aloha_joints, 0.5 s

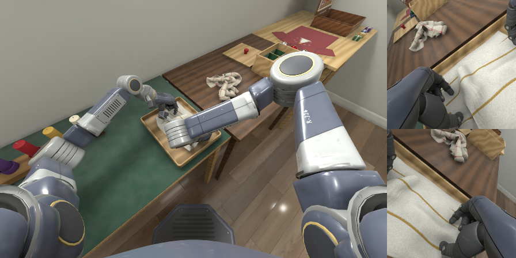R joints -1 93 -115 99 63 -92 149, 428 -8 20, 7 8 -99, 74 -68 0, 23, tips 15 20 125, 15 72 125, 7 43 74, -10 41 66, -21 39 60. L joints 38 61 -71 74 78 -67 -27, 563 113 21, -8 -6 -99, -58 82 0, 22, tips 15 -21 125, 15 -72 126, 7 -44 74, -10 -41 66, -22 -40 60. Torso joints 466. Base. Head 0 55. Camera 105 1 557, 57 0 -82, 0 -100 0
[0.655, 1.059, -1.236, 1.284, 1.359, -1.166, -0.477, 0.23, 0.015, -0.021, 0.125, 0.015, -0.072, 0.126, 0.007, -0.044, 0.074, -0.010, -0.041, 0.066, -0.022, -0.040, 0.060, -0.010, 1.627, -2.003, 1.724, 1.103, -1.614, 2.596, 0.24, 0.015, 0.020, 0.125, 0.015, 0.072, 0.125, 0.007, 0.043, 0.074, -0.010, 0.041, 0.066, -0.021, 0.039, 0.060, 0.466, 0.000, 0.000, 0.000, 0.000, 0.959]

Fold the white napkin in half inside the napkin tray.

[0.656, 1.057, -1.236, 1.281, 1.360, -1.165, -0.480, 0.08, 0.015, -0.030, 0.125, 0.016, -0.060, 0.126, 0.007, -0.044, 0.074, -0.010, -0.041, 0.066, -0.022, -0.040, 0.060, -0.013, 1.623, -2.008, 1.720, 1.101, -1.612, 2.597, 0.00, 0.015, 0.029, 0.125, 0.015, 0.064, 0.125, 0.007, 0.044, 0.073, -0.010, 0.041, 0.066, -0.021, 0.039, 0.059, 0.466, 0.000, 0.000, 0.000, 0.000, 0.959]
